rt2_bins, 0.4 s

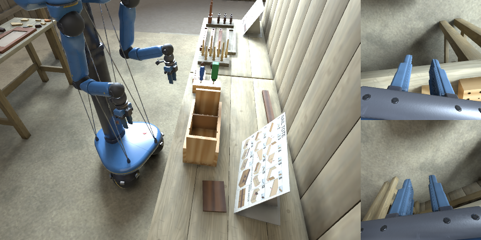R 324 -246 82, 12 -2 -99, 1 100 -2, 30. L 326 244 78, 13 1 -99, 0 100 1, 33. Base. Camera 1022 -901 993, -35 63 -69, 88 48 -1

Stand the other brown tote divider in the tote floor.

0 128 128 128 128 128 128 174 128 128 128 128 128 128 165 179 60 93
